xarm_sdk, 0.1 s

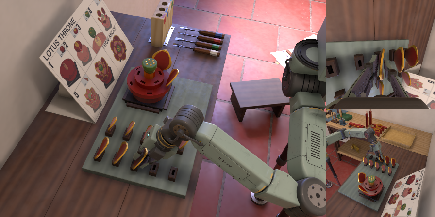R 649 303 81, 48 0 -88, 88 0 48, 16. Base. Camera 486 835 971, 13 -63 -76, -97 -26 5
arm.set_servo_cartesian([648.9, 303.3, 81.4, 151.5, 0.1, 89.8])
arm.set_gripper_position(111)
base.move(0.0, 0.0, 0.0)

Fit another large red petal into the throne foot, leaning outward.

arm.set_servo_cartesian([649.2, 303.0, 80.8, 151.5, 0.1, 89.8])
arm.set_gripper_position(2)
base.move(-0.1, 0.1, 0.0)
